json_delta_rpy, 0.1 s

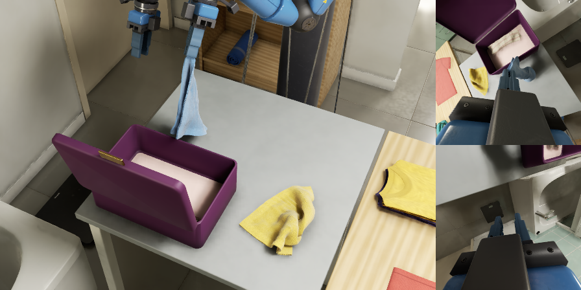R 437 -305 212, 38 0 -93, 93 0 38, 28. L 518 -73 355, 57 1 -82, -55 -74 -39, 2. Base. Camera 1448 541 1225, -58 -34 -74, -50 87 0

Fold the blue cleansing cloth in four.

{"left": {"position": {"x": -2.1, "y": -2.0, "z": -6.2}, "rotation": {"roll": -1.4, "pitch": 1.4, "yaw": 2.4}}}
